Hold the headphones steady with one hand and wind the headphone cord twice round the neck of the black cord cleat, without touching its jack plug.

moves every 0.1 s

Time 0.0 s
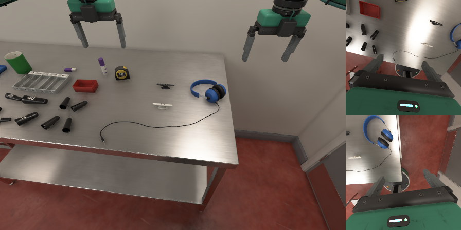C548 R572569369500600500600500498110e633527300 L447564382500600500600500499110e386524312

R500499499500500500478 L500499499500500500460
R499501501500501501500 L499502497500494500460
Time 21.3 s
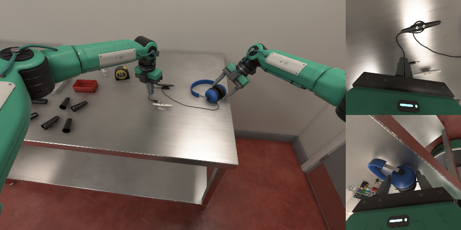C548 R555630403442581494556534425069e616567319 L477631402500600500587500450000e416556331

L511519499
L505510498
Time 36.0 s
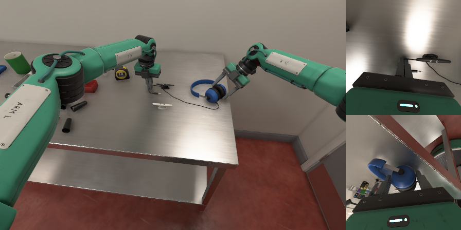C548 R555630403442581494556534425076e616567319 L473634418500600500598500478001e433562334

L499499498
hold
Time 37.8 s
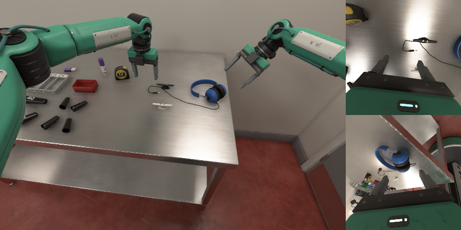C548 R565606397442581494556534425088e627556312 L471611408500600501598501478087e417546331

R502481488 L495483480
R500489494 L498492489
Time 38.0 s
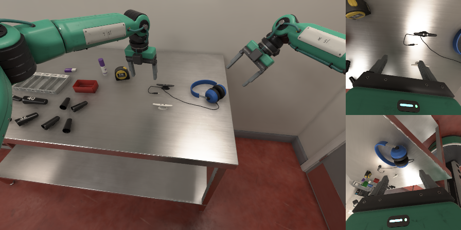C548 R566602394442581494556534425088e629554310 L470608403500600501598501478087e412543330

R500497497 L499498496
hold
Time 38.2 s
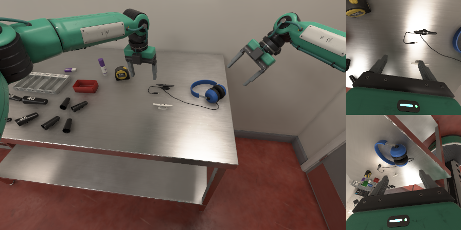C548 R566601394442581494556534425088e630554310 L470607403500600501598501478087e412542329

hold
hold
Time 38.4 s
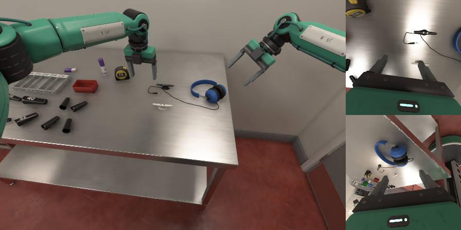C548 R566602394442581494556534425088e630554309 L470607402500600501598500478087e412542329

hold
hold
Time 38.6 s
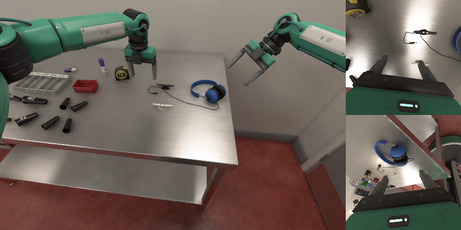C548 R566601394442581494556534425088e630554310 L470607402500600501598500478087e412542329

R498498499
hold
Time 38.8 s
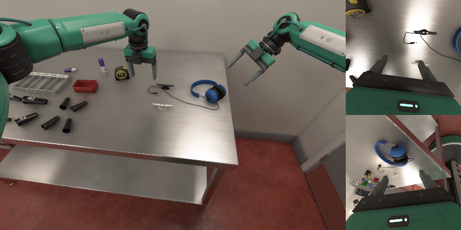C548 R566601394442581493556534425088e630554310 L470607402500600501598500478087e412542329

hold
hold
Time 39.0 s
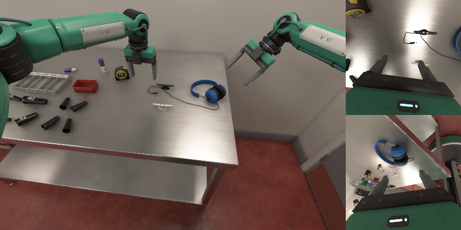C548 R566601394442581493556534425088e630554310 L470607402500600501598500478087e412542329

hold
hold
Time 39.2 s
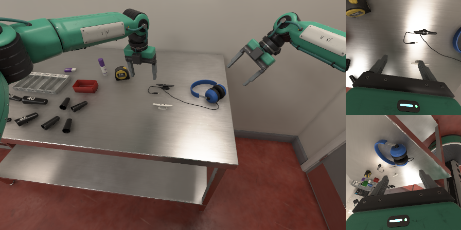C548 R566601394442581493556534425088e630554310 L470607402500600501598500478087e412542329

hold
hold
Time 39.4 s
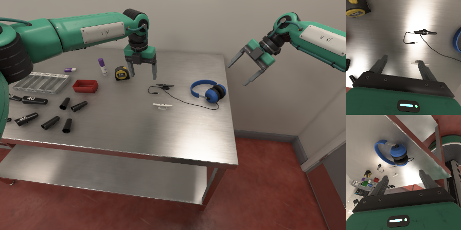C548 R566601394442581494556534425088e630554310 L470607402500600501598500478087e412542329

hold
hold
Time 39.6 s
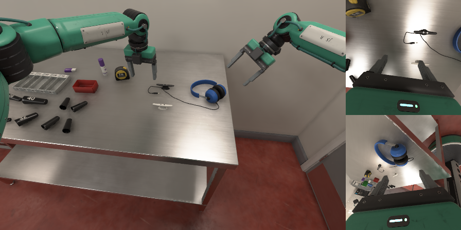C548 R566601394442581494556534425088e630554310 L470607402500600501598500478087e412542329

done
